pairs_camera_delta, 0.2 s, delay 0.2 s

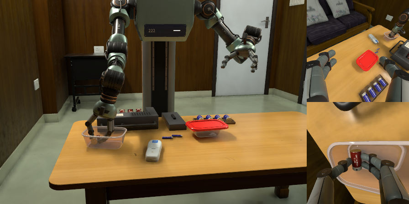R -215 137 1061, -29 94 17, 95 31 -10, 19, tips 0 -22 145, 12 14 146, -12 15 146. L 356 -150 1155, -44 72 -54, -85 -13 52, 106, tips 0 62 145, 12 -61 147, -12 -61 147. Base. Camera 420, 0 -97 -24

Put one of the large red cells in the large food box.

R: position x=+0 y=+1 z=+0 grip=+2 thumb thumb_x=+0 thumb_y=-2 thumb_z=+0 index index_x=+0 index_y=+2 index_z=+0 middle middle_x=+0 middle_y=+2 middle_z=+0 | L: position x=+0 y=+0 z=+0 rotation rx=+0.0 ry=+0.0 rz=-0.1 grip=+1 thumb thumb_x=+0 thumb_y=+0 thumb_z=+0 index index_x=+0 index_y=+1 index_z=-1 middle middle_x=+0 middle_y=+0 middle_z=+0 | base forward=+0 left=+0 turn_left=+0.0
